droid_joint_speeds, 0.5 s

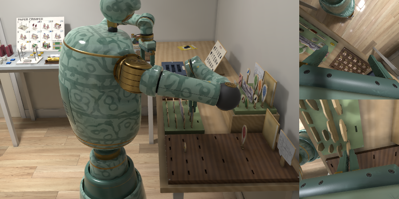R joints 84 38 -87 123 -138 111 -17, 384 -126 96, 0 0 -100, 91 -42 0, 5. L joints 113 61 -90 141 -113 113 -137, 320 222 220, 0 0 -100, 0 100 0, 110. Torso joints 308. Base. Camera -249 -1078 748, 36 81 -47, 91 -42 -2

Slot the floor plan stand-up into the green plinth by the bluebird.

[0.11, 0.00, 0.05, 0.03, 0.09, 0.08, -0.02, 0.93, 0.00, 0.00, 0.00, 0.00, 0.00, 0.00, 0.00, 0.00, 0.000, 0.000, 0.000, 0.000]
